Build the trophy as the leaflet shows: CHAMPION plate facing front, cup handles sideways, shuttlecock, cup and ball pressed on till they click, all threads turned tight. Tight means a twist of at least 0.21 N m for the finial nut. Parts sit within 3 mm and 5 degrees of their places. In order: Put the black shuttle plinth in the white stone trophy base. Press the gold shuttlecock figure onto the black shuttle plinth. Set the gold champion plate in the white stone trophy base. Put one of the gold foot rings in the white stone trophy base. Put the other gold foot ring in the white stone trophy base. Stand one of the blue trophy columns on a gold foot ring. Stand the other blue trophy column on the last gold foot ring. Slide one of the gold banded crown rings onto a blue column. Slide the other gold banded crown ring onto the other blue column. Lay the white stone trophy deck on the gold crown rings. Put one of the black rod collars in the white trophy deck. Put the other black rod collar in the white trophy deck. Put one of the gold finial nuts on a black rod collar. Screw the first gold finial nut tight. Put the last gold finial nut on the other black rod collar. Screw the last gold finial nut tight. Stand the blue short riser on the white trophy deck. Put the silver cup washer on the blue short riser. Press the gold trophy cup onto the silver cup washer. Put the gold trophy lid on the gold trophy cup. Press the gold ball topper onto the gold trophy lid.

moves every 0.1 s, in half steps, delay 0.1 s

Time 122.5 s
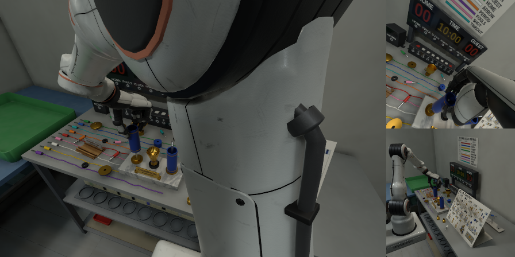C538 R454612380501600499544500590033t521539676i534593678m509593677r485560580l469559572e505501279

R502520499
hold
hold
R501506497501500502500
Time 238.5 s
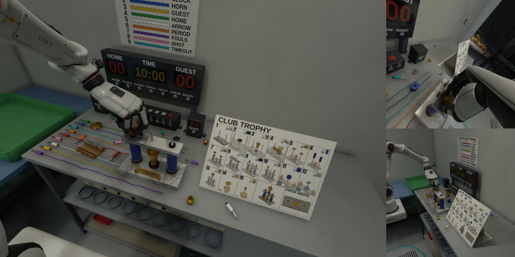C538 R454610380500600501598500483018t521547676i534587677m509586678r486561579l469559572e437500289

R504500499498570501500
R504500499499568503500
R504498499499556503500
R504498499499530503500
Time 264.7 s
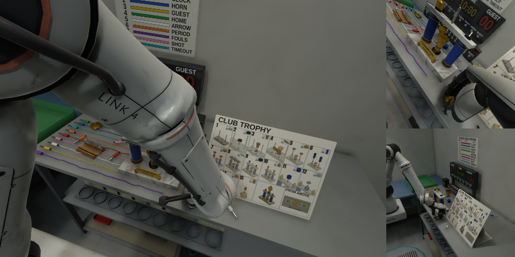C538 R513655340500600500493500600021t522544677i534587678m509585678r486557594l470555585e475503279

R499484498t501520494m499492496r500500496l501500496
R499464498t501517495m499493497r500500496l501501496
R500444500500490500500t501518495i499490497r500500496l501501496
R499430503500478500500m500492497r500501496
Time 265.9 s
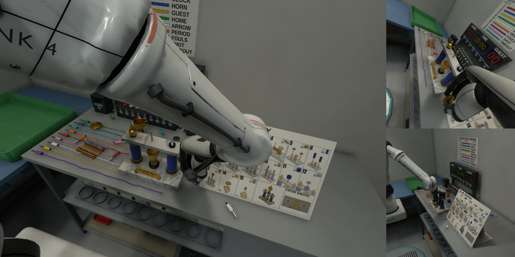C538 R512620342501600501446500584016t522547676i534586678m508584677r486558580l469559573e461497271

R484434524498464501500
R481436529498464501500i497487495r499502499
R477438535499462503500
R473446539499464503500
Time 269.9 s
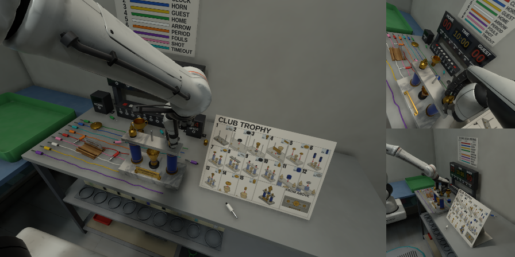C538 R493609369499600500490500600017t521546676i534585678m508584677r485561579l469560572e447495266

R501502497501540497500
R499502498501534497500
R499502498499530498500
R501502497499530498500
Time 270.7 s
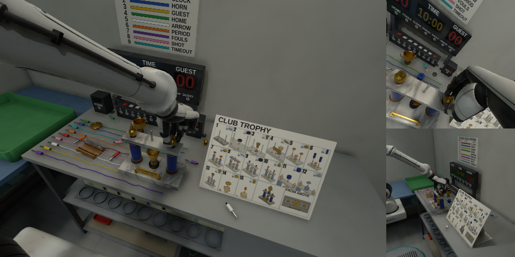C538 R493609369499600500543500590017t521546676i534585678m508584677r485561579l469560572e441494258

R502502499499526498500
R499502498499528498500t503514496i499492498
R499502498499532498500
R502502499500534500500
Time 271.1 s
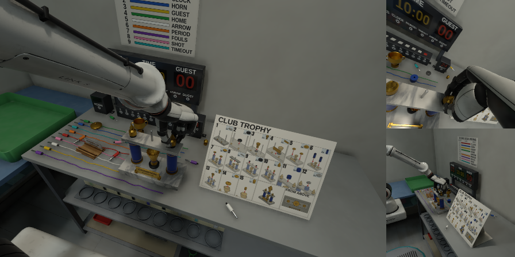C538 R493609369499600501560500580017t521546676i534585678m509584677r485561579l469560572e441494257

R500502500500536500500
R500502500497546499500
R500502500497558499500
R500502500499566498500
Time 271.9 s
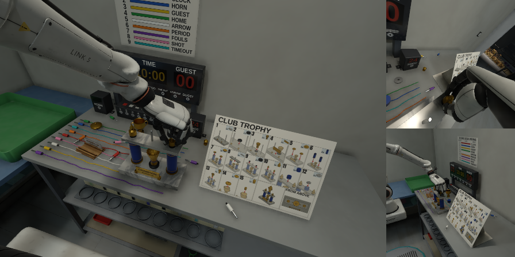C538 R492610369500600502599500512017t521546676i534585678m509584677r485561579l469560572e444495270

R502502499498568501500
R502502499498568501500
R503502501498568501500
R503502501496568501500
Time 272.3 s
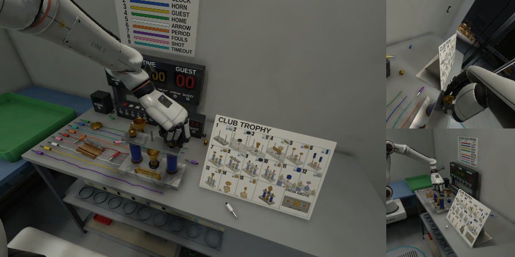C538 R492610369501600502592500460017t521546676i534585678m509584677r485561579l469560572e446498286

R502502499498568501500t504515496
R502502499498548501500
R502502499499520503500
hold
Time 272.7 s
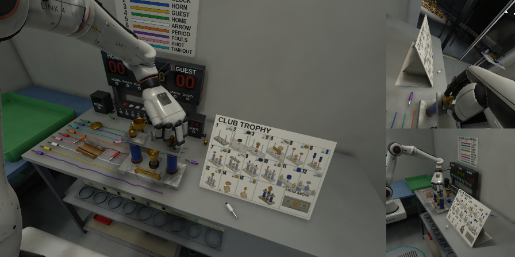C538 R492610369501600500565500424017t521546676i534585678m509584677r485561579l469560572e449503298

hold
R502500499t503510498i499495498m500497499
Rt501502500i500499500m500499500
R502500499500492500500t500499500i500501500m500501500
R502502499500480500500t500499500i500501500m500501500
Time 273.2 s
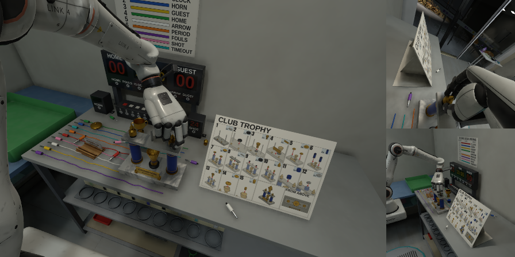C538 R492610369500600500564500423018t521545677i534585678m509585677r485561579l469560572e450504299

R501502497500454500500t500498500i500502500m500502500
R499498496500432500500t500498500i500503500m500503500
R499496496502422499500t500495500i500506500m500506500r500499502l500499502
R500496496502420499500m500507500r501495505l501497507
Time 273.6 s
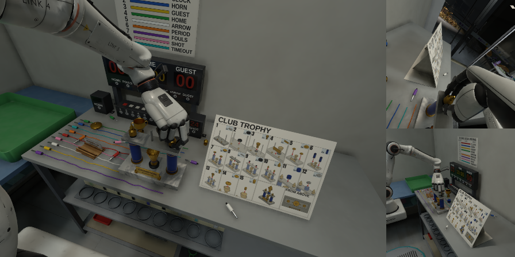C538 R492610369500600500585500447023t521543677i534587678m508587678r485561579l469560572e447500291

R500496496502420499500t501498500m500504500r500499507l501498505
R499496496502422499500r500499505l501498507
R499496496502422499500i499501500r500502506l501499506
R500496496502422499500r500501505
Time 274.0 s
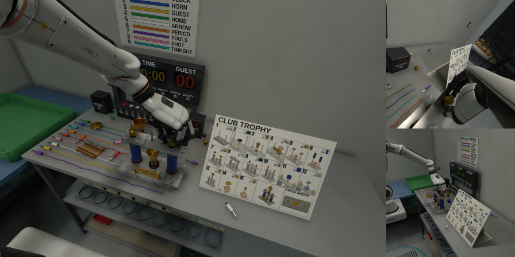C538 R492610369500600500600500506032t521539677i534592678m508593678r486559586l469557579e445495274

R502496495503426501500r500500503
R500498496503432501500r500499502l501500502
R501496497503444501500r500499502
R503496497503462501500
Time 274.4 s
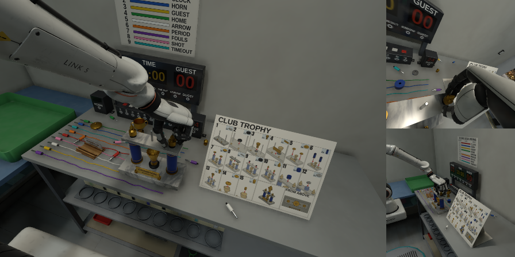C538 R492610369500600499580501559032t521540677i533593678m508593677r486559591l470556584e442494260

R503496497502470499500r500499502
R502496499502472499500
R502498499503472501500
R503500497501472502500
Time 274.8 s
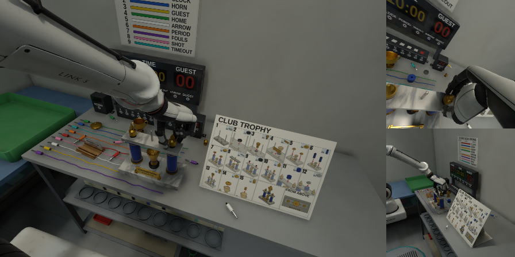C538 R492610369500600500562500579032t521540677i533593678m508593677r486557593l470556585e441494257

R503498497501472502500
R502498499501474502500
R502500499500474500500
R502500499500476500500
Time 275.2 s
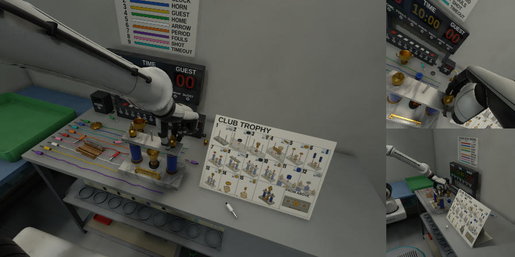C538 R493609369500600500543500590032t521540677i533593678m508593677r486557593l470556585e441494257

R499498498501476502500
R499498498501472502500
R502500499501466502500
R502500499501462502500
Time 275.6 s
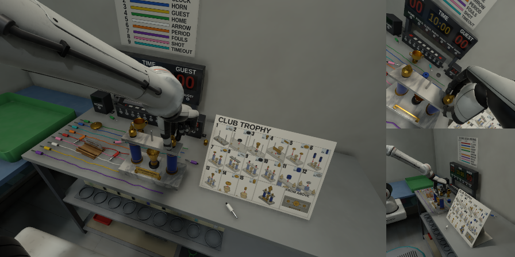C538 R493609369500600500525500597032t521540677i533593678m508593677r486557593l470556585e442494259

R502498499501460502500
R500498500500458500500
R502500499500446500500
R502500499499434503500
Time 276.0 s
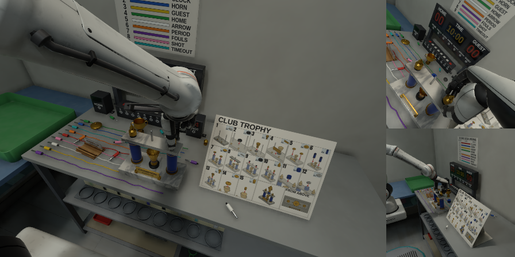C538 R493609369501600500494500600032t521540677i533593678m508593677r486557593l470556585e446494264

R502500499499426503500
R502502499499422503500
R504502499499420503500
R502502499496422501500t500503500i500498500m500499501
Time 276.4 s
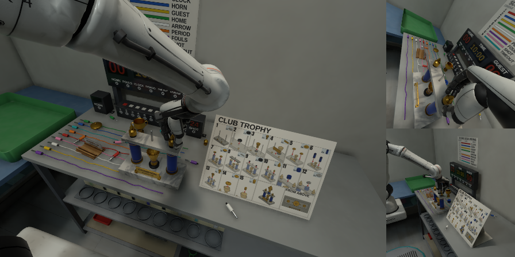C538 R493609369501600501443499582032t521540677i533593678m508593677r486557593l470556585e456497275

R501500497496444501500t500506500i500495500m500496501
R499500498496470501500
R500500496496486501500t500505500i500495500m500494500
Rt500505500i501500500m501494500
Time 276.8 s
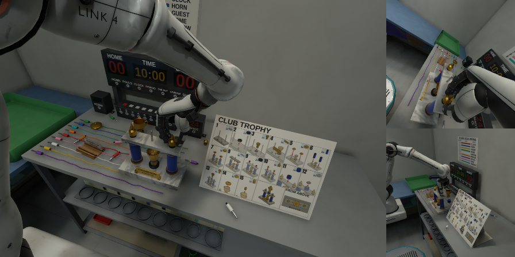C538 R493609370500600502414500551024t522544677i533590678m508590678r486557593l470556585e464501285

Rt500500499m501494500
Rt500505498i499496499m500497498l500500499
R499500498500504500500t501510497i499493498m499495497r500500496l500500496
R499500496500526500500t501516496i498491498m499493496
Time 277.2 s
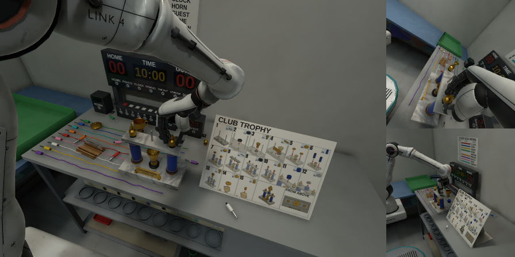C538 R493609370500600500413500549022t521545677i534589678m509587679r486557593l470556585e465501286

R500500496500552500500t501513496i499494498m500494497r500500496l501501496
R499498496500564500500t502511497m500496498r500500496l501501496
R499498496501568497500t503512497i499494498m500495498r500500496
R497498497501568497500t503513496i499493498r500501496l500501497
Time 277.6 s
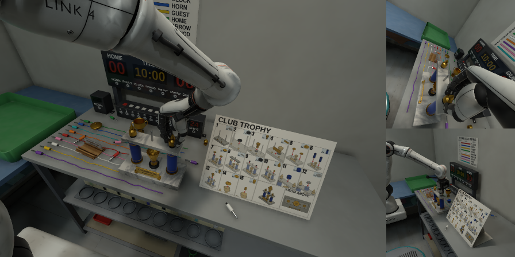C538 R493609369499600499434500575019t520547676i534588678m509586678r486557588l470557580e460498279

R497498497501568497500t503514496m500494497r500501496l500501497
R497498497503566497500r500501496l500501497
R497498497503564497500m500494498r499501496l500501497
R497498497501556497500
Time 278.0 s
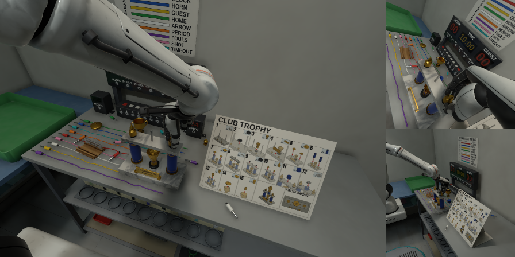C538 R493609369499600499479501598018t521547676i534588678m509586677r486558583l470558576e449495268

R497498499501546497500r499502498l500501498
R497500499501540497500
R497500499501536497500
R497498499501532497500i498492498r500502499l500500499
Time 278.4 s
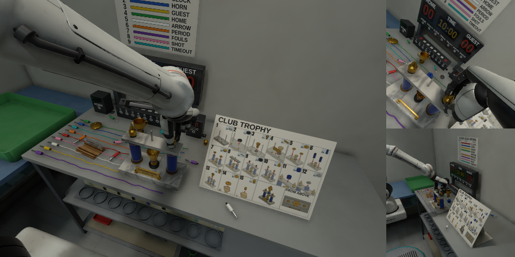C538 R493610369499600500517501599018t521547676i534588678m509586678r486560580l469559573e443494261

R498498501499528498500
R498500501500526500500
R498500501500526500500
R498498501499526498500
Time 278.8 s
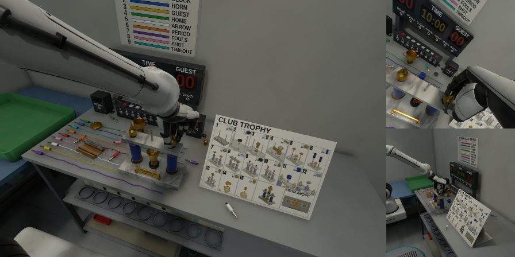C538 R493610369499600500539500592018t521547676i534587678m509586678r486561580l468559572e441494258

R498500501499528498500
R498500501499528498500
R498500501499528498500
R498500501500528500500
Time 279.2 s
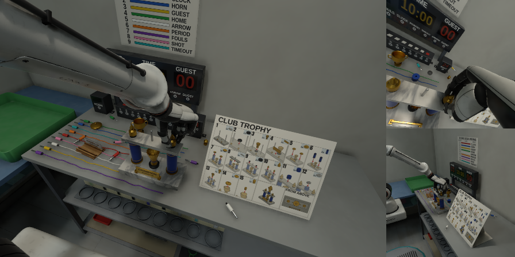C538 R493610369499600500555500584018t521547676i534587678m509586678r486561580l468559572e441494257

R500500500500532500500
R498500501499542498500
R499500503499552498500
R501498502499558498500
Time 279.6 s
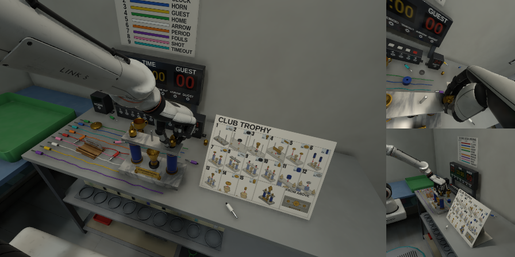C538 R492610369499600500577500564018t521547676i534588678m509586678r486561580l468559572e442494258

R501498502499564498500
R501500502497566499500
R501498504498568501500t504515496
R501498504498568501500
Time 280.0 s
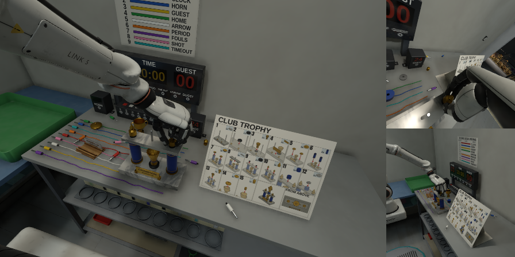C538 R492610369500600501598500522018t521547676i534587678m509586678r486561580l468559572e444495268

R501500504497568499500
R501500504497568499500
R503498501498568501500
R503498501498568501500
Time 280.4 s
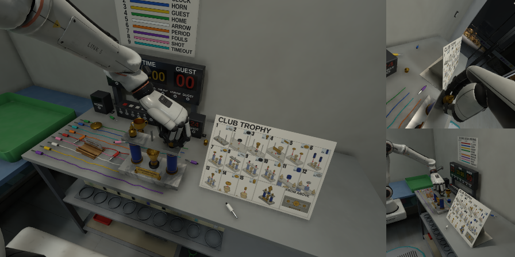C538 R492610369500600500596500471018t521547676i534587678m509586678r486561580l468559572e446498283

R503500503500568500500
R505500502500568500500
R504498500498568501500
R504500500498570501500
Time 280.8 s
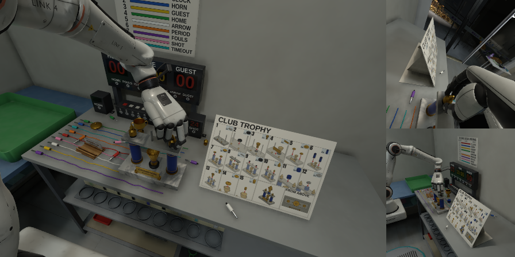C538 R492610370500600501569501427018t520547676i534587678m509586678r486561580l468559572e449503297

R504500500500566500500
R504498500501544502500
R504498499501518502500
Rt506514496
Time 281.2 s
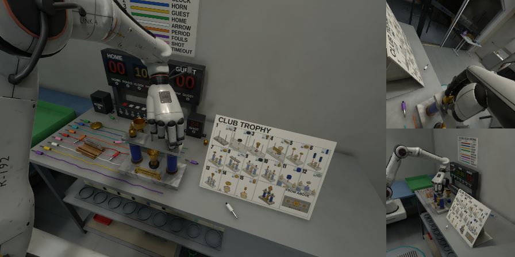C538 R492610370500600500530500405018t520547676i534587678m509586678r486561580l468559572e454509306

R504498499
Rt505512497i499494498m500495498
Rt502505499i500498499m500498499
Rt499500500i500501500m500501500
R504498499500492500500t500499500m500501500
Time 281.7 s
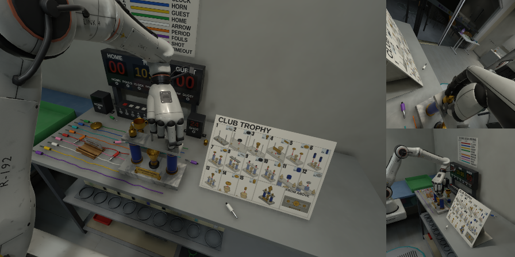C538 R492610370499600500528500404019t521547676i534587678m509586678r486561580l468559572e454509307

R504498499500482500500t500498500i500502500m500502500
R503498497500458500500t501498500i500502500m500502500
R501498497500434500500t501496500i500505500m500505500r500500501l500500501
R497498497502422499500t501496500i500503500m500505500r500500504l500499502
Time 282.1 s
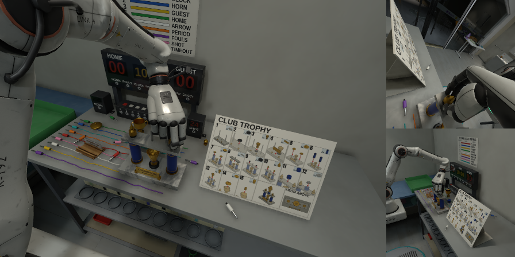C538 R493610370499600500544500410024t520544677i534590678m509589678r486561580l468559572e453507304

R497498497502420499500m500503500r500497508l501497507
R499496496502418499500r500498505l501498505
R499496496501418497500r500497508l502498507
R498496494501418497500r500498506l501499506
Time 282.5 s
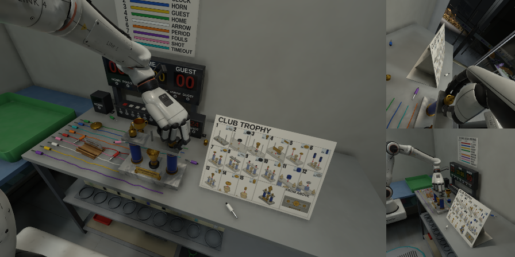C538 R492610370499600500587501451031t521540677i534593678m509593678r486559586l469557578e447500290

R498496494502420499500r500498505
R500496496502420499500r500500503
R500498496502418499500l501500501
R500498496503424501500
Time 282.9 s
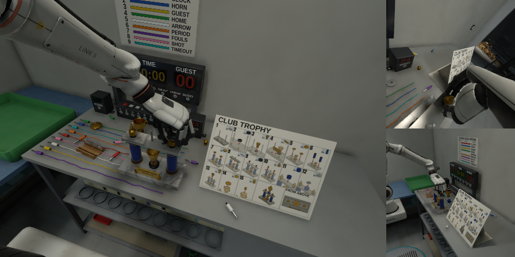C538 R492610369500600499599500512031t521540677i534593678m509593678r486557592l469556584e445495272

R500498496503426501500
R500496496502438499500
R501496497502454499500
R501496497503466501500
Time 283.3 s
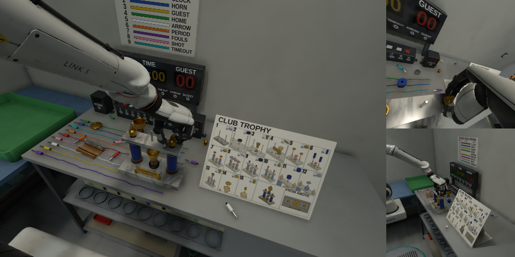C538 R492610369500600499578501562031t521540677i534593678m509593678r486557593l470556584e442494260

R501498497503470501500
R501498497503470501500
R501498497501470502500
R502498499501472502500
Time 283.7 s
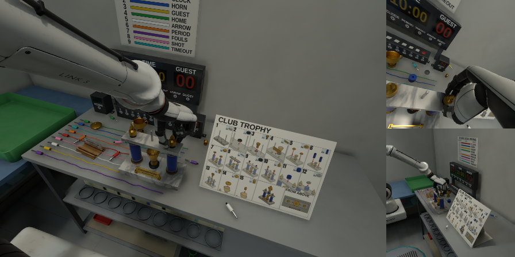C538 R492610369500600499560501580031t521540677i534593678m509593678r486557593l470556584e441494257

R504498499503474501500
R504500499502474499500
R502500499500474500500
R500500500501474502500
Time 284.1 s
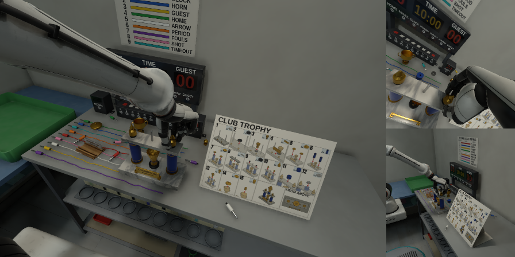C538 R493610369501600500541500591031t521540677i534593678m509593678r486557593l470556584e441494258

R499498498501472502500
R501498497501468502500
R502498499501466502500
R502500499501464502500
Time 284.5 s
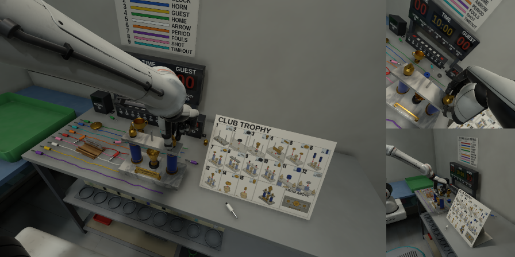C538 R493610369500600500520500598031t521540677i534593678m509593678r486557593l470556584e443494260

R500498500501462502500
R500500500501452502500
R502500499500442500500
R504500499498432501500
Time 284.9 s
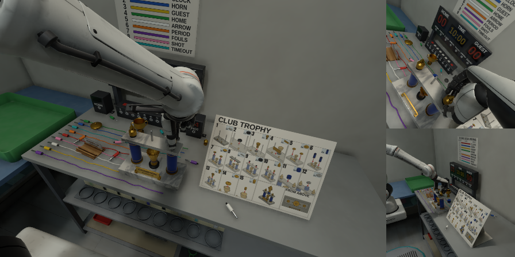C538 R493609369500600501489499599031t521540677i534593678m509593678r486557593l470556584e447495265

R502500499499424503500
R502502499499420503500
R501502497496420501500
R501500497496430501500t500505500i500495500m500495500
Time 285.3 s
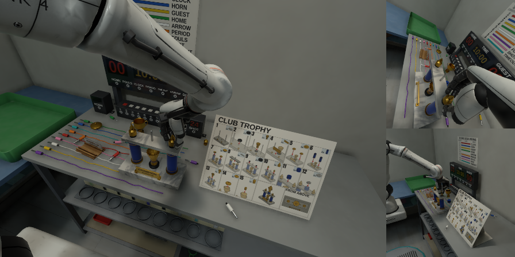C538 R493609370501600502437499578031t521540677i534593678m509593678r486557593l470556584e457497277

R502500499497454503500
R501502497496476501500t500505500i500495500m500495500
R499502496496492501500t500504500i500499500m500495500
R499500496t500504500m500495500
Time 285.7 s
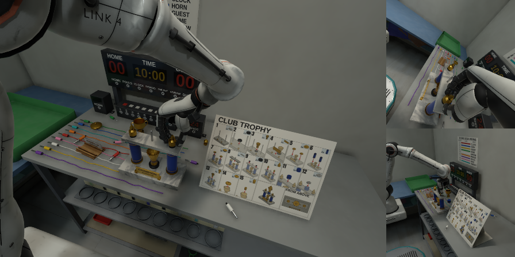C538 R493609370501600502413500549023t521545677i534589678m509588678r486557593l470556584e464501286

Rt500502499i499497499m500499499
Rt501508498i499494499m500497498r500500497l500500498
R500500496500514500500t502513496i498492498m500495497r500500496l500500496
R500498496500540500500t502514496i499492498m500493497r500500496l501501496
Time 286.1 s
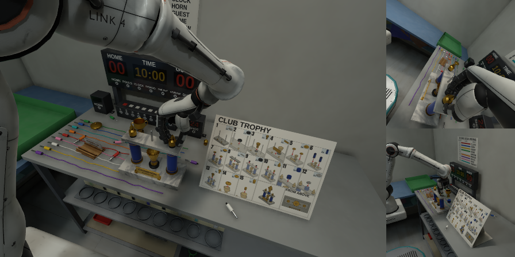C538 R493609370500600501413500549021t521546677i534588678m509587678r486557593l470556584e465501286

R499498496500560500500t502514496i499491497m500493497r500500496l501501496
R499498496501568497500r500500496l501501496
R499498496501568497500r500501496
R497498497502568499500t503514496i498492498r500501496l500501497
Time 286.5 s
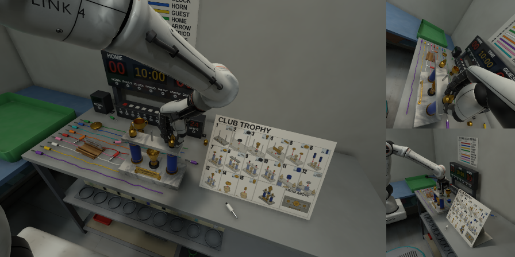C538 R493610369499600499439500579018t520547676i535587678m509586677r486557587l470557578e458498278

R497498497502568499500r500501496l500501497
R497498497503566497500
R497498497501560497500t504514496r499501497l500501497
R497498497501550497500
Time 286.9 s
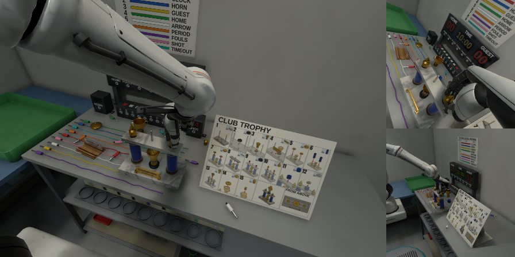C538 R493610369499600500485500599018t520547676i534587678m509586677r486558583l470558575e448495267

R497498499501544497500r499502498l500501498
R497498499501540497500
R497498499501534497500
R497498499499528498500r500502499
